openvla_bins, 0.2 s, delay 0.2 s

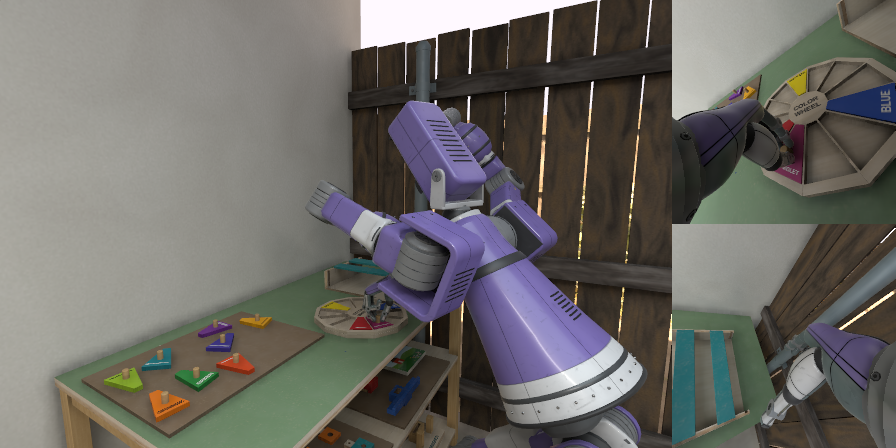R 351 -176 1405, 2 99 14, -21 -14 97, 96, tips 15 -12 123, 21 106 124, 4 106 125, -13 107 122. L 124 272 1099, -3 99 13, 94 8 -34, 7, tips 16 -34 125, 24 -56 125, 7 -57 126, -10 -40 63. Base. Camera 469, -2 -99 -14

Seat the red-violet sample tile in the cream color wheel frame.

128 128 128 128 128 128 255 128 128 128 128 128 128 128 128 128 128 128 128 128 124 127 128 128 128 28 128 130 128 128 126 128 128 127 128 128 128 128 128 128 128
